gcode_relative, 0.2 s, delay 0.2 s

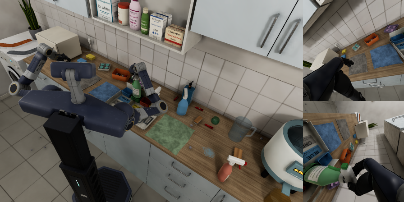R 633 -108 277, 56 -20 -81, 34 94 0, 19, tips 15 29 124, 24 63 126, 7 63 125, -11 43 56, -22 42 50. L 444 382 342, 0 0 -100, -100 0 0, 96, tips 15 12 123, 24 -105 124, 6 -106 125, -10 -40 66, -21 -38 60. Base. Camera -545 -487 1197, 70 14 -70, 26 -96 7

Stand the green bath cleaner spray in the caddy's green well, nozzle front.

T1 G91 G1 X0.0 Y-0.1 Z-2.4 A0.0 B0.0 C0.0 S3.7
